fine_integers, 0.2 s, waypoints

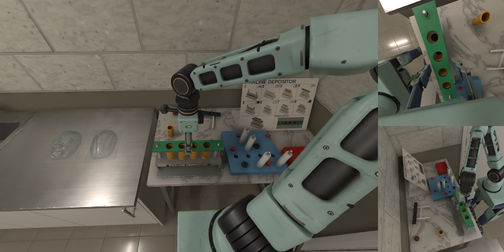R 332 124 182, 0 0 -100, 100 0 0, 64. Base. Camera 0 133 647, 68 -2 -74, -3 -100 0
33212,12415,18174,22220,22162,-30,6363,0,0,0

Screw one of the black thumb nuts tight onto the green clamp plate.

32952,10598,20283,21411,22944,-16,4359,1,2,0
